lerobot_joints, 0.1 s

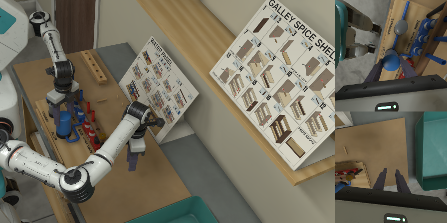R joints 114 62 -97 94 -78 103 -131, 456 -366 204, 0 -1 -100, -28 -96 0, 32. L joints 99 15 -89 112 99 -90 -148, 336 3 121, 0 0 -100, 90 44 0, 59. Torso joints 367. Base. Camera -77 -1211 1452, 44 57 -69, 87 -48 15
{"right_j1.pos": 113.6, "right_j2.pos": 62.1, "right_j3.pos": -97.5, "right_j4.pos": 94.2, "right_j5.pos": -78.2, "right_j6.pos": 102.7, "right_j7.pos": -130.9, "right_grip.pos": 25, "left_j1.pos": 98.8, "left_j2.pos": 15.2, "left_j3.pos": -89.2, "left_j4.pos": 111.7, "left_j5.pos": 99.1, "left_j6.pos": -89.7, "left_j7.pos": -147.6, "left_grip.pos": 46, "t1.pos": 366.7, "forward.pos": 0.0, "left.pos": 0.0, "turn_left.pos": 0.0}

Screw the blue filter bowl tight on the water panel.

{"right_j1.pos": 113.6, "right_j2.pos": 62.2, "right_j3.pos": -97.5, "right_j4.pos": 94.3, "right_j5.pos": -78.2, "right_j6.pos": 102.7, "right_j7.pos": -130.8, "right_grip.pos": 25, "left_j1.pos": 98.2, "left_j2.pos": 15.2, "left_j3.pos": -88.4, "left_j4.pos": 111.7, "left_j5.pos": 98.9, "left_j6.pos": -90.6, "left_j7.pos": -156.5, "left_grip.pos": 54, "t1.pos": 366.8, "forward.pos": -0.1, "left.pos": 0.0, "turn_left.pos": 0.0}
